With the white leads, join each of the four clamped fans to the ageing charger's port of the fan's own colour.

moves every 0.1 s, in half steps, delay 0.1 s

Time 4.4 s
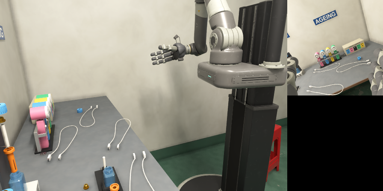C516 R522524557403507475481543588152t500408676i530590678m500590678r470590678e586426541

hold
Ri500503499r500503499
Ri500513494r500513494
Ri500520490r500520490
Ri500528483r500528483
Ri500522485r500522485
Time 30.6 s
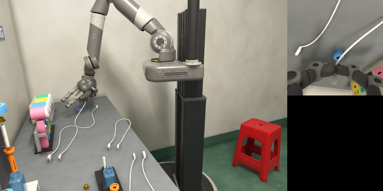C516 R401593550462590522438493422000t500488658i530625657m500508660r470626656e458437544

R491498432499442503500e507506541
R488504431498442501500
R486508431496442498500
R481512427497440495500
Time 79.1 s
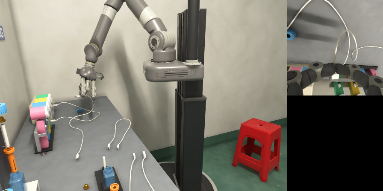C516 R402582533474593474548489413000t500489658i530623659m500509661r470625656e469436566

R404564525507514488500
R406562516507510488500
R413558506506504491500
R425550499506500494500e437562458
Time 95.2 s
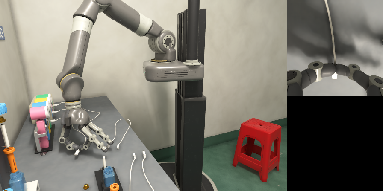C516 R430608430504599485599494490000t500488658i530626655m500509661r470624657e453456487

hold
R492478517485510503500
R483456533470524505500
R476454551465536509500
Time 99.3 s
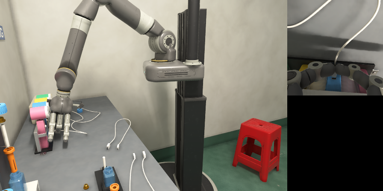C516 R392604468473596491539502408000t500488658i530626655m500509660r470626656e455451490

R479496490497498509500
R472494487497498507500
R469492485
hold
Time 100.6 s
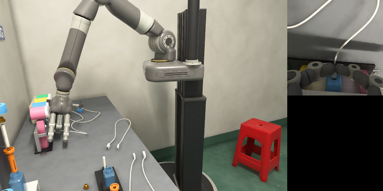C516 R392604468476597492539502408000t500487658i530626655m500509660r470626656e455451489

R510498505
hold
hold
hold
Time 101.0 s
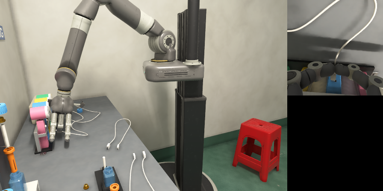C516 R394604469476597492539502408000t500488658i530626655m500508660r470626656e456450490

hold
hold
R502500499
hold
hold
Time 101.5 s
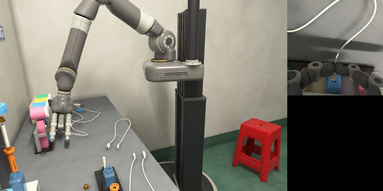C516 R394604469476597492539502408000t500488658i530626655m500508660r470626656e456450490

hold
R496504498506500501500
R494506494511500502500
R495504492
R494502494
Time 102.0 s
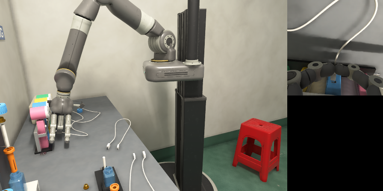C516 R394605468475597496539507408000t500488658i530626655m500508660r470626656e458452483

R494502502501502502500
R496500501
R498496497
R496494498499498503500
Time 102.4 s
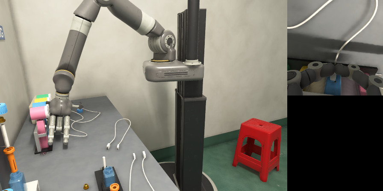C516 R393605468474597497538508408000t500488658i530626655m500508660r470626656e458453482

R494492499
R494492499
R493494497499500503500
hold
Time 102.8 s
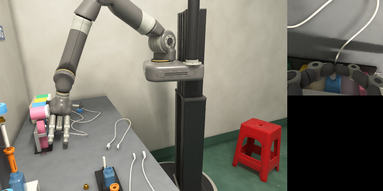C516 R393604468473596497538508408000t500487659i530626655m500508660r470626656e459452482

hold
R497502499499500498500
R500506500501500497500
R508504502
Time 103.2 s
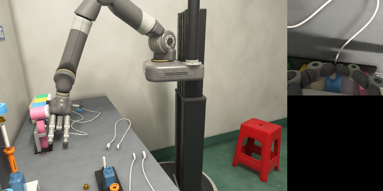C516 R393605468474596497538507408000t500487659i530626655m500508660r470626656e458453482

R514500503
R510498505
hold
hold
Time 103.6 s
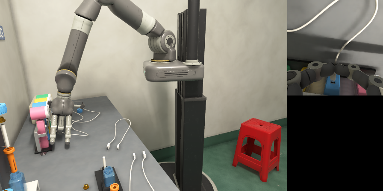C516 R394605469474596497538508408000t500487659i530626655m500508660r470626656e459452482

hold
R496500498500496500500
R493502497502492499500
R493502497502494499500
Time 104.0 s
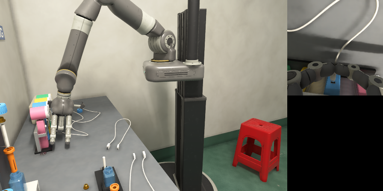C516 R394605468474597497540508409000t500487659i530626655m500508660r470626656e458452483

R493502497
hold
R497500499
R497498499498500501500
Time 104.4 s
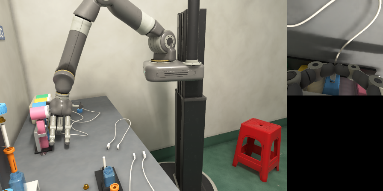C516 R393606468475597497542508410000t500487659i530626655m500508660r470626656e458453483

R497496499
R497494499499500503500
R496492498
hold
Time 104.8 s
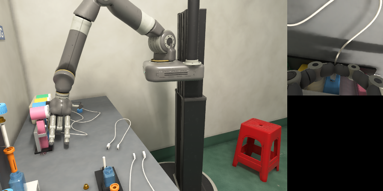C516 R393605468473596496542508410000t500487659i530626655m500508660r470626656e458452483

hold
hold
R496496498498500504500
R492496495497500507500
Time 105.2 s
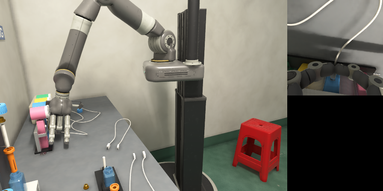C516 R392605468473596496542508409000t500487659i530626655m500508660r470626656e458452483

R488496493497498509500
R485494491497498509500
R479494490
R475494488
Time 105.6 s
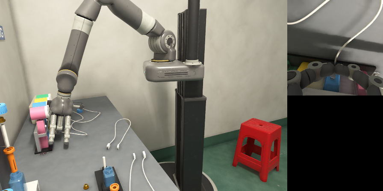C516 R392604468469595495541508409000t500487659i530626655m500508660r470626656e458452483

hold
R475492488
hold
Rt500503499
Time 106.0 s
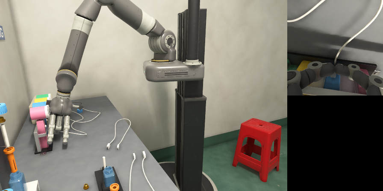C516 R391604467469595495541508409000t500487659i530626655m500508660r470626656e458452483

hold
R480494487
R478494485
R477494484
R478494481
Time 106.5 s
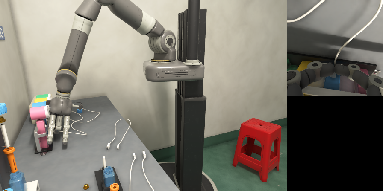C516 R391604467469595495541508409000t500487659i530626655m500508660r470626656e458452483

hold
hold
R482496488
R490498492
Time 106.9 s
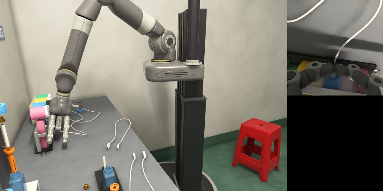C516 R391604467469595495541508409000t500486659i530626655m500508660r470626656e458452483

R497500499
R504502502
R505502504
hold
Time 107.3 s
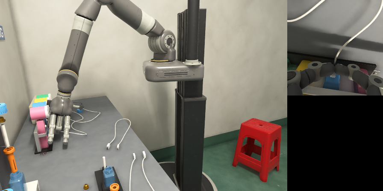C516 R392604467468594494542508409000t500487659i530626655m500508660r470626656e458451484

R502500503500500500500
R501500502
Rt500498499i500499502m500505500r500499501
Rt500497499m500507500
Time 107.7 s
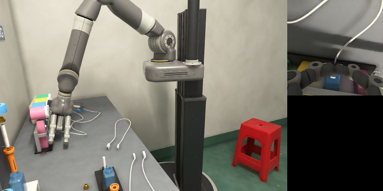C516 R392604468468594494542508409000t500487659i530626655m500508660r470626656e458451484

Rt500497499m500507500
Rm500503500
hold
R503492501m500499500
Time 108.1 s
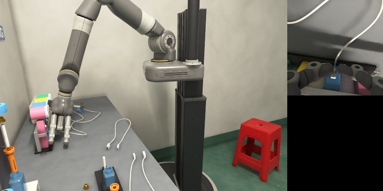C516 R392604468468594494542508409006t500484658i530625657m500514660r470625657e458451484

R507486503
R522482507
R536482515
R548484519
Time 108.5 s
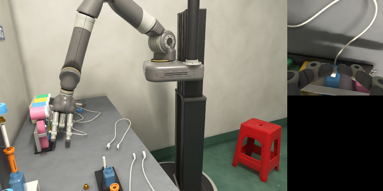C516 R396601469467594494542508409006t500484658i530625657m500513660r470625657e461447485

R551490519
R532496512
R510498505
hold
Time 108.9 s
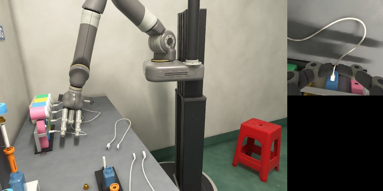C516 R404599472467594494542508409006t500484658i530625657m500513660r470625657e464443487

hold
R528496496496488505500
R556490490491474508500e492476560
R574486482487460509500e483474580
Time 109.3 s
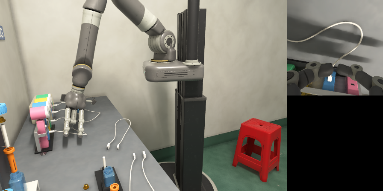C516 R410598471465593488550507414006t500484658i530625657m500513660r470625657e463440492

R585490473483450507500e477484585
R589494464482444502500e473494582
R588498459486444497500e469504577
R584502457490444492500e470512567
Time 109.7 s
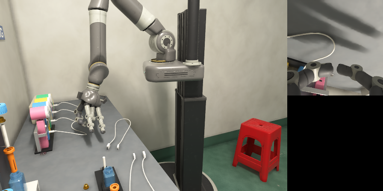C516 R429597463473590466579501439006t500484658i530625657m500513660r470625657e459438508

R582506454495442489500
R580510450500442486500
R575512451507446486500
R569518452516450485500
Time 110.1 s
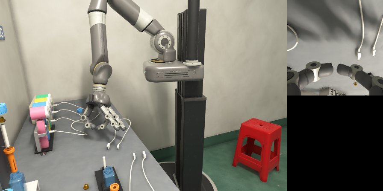C516 R447599453497592460597493477006t500484658i530625657m500513660r470625657e454442514

R562522452520456487500
R547524462521472491500
R532522472521486496500
R516514485
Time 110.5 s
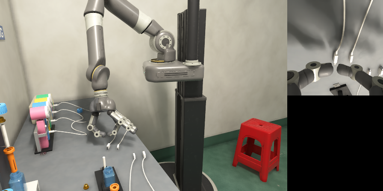C516 R458604445511596476599488498006t500484658i530625657m500513660r470625657e453447503

hold
hold
hold
R503514501502514499500
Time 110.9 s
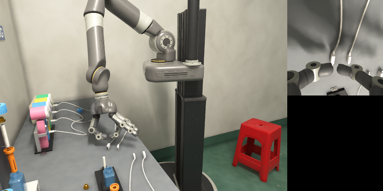C516 R459604445511597477599488499006t500484658i530625657m500513660r470625657e453447501

R505528504502524499500
R504530502500516500500
R500526500
R493516500
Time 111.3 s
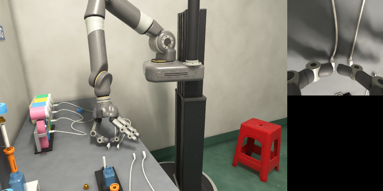C516 R459610445509597476598488487005t500485656i530625657m500513660r470625657e454450494

R489508502t500499502
R487504502
R487504502t500497504
R488504500500502500500t500497504
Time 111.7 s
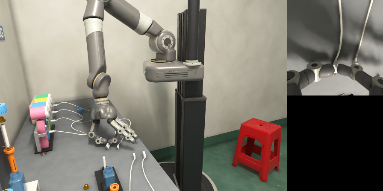C516 R456611445509597477598488487004t500486657i530625657m500513660r470625657e452451496

R491504501
R491504501t500499501
R492504503t500500499
R494504502t500501499
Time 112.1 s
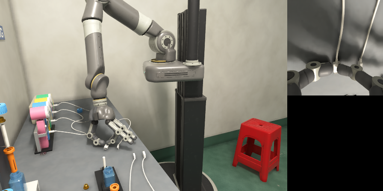C516 R454612445509597477598488486006t500484659i530625657m500513660r470625657e451452496

R497504499
hold
hold
R503502505500494507500
R509502511502490513500
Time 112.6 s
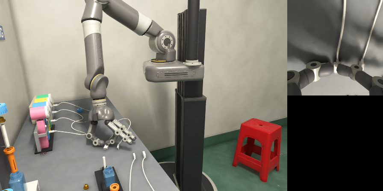C516 R454612446508597477598488487005t500485658i530625657m500513659r470625657e452452495

R510502512m500500502
R506504513m500501502
R502508513
R502510506m500502502
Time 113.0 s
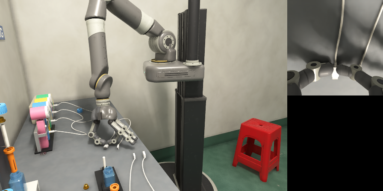C516 R455613448504597477599494491004t500485658i530625657m500512659r470625657e456450490

hold
R501504497m500501500
R501504497m500500499
R501506497
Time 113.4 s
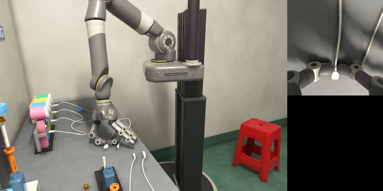C516 R456614449504597477599494490005t500485657i530625657m500513661r470625657e456451489

hold
Rt500499501
hold
Rt500498502
Rt500502502m500496501
Rt500503501m500495500
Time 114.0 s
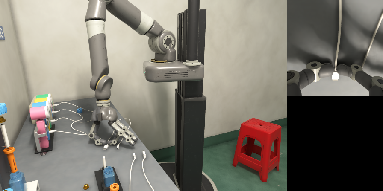C516 R455614449504597478599494490004t500486657i530625657m500513660r470625657e456451489

hold
Rt500503501m500495500
Rt500499500m500499499
Rt500502499i500497503m500495497r500498502
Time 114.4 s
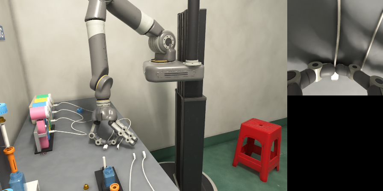C516 R455614448504597478599494490000t500488657i530625657m500509660r470625657e456451489

Rt500504498i500493506m500491495r500493506
Rt500505498i500493506m500490495r500490508
Ri500492506r500491507
Ri500492506r500492506
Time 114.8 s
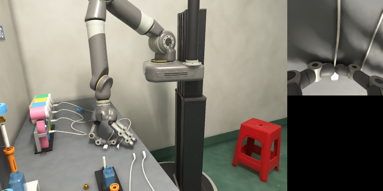C516 R455614448504597478599494490000t500488657i530619662m500509660r470617663e456451489

Ri500492506r500492505
Ri500492506r500492505
Rr500492505
Rt500507497i500492506m500488493r500492505
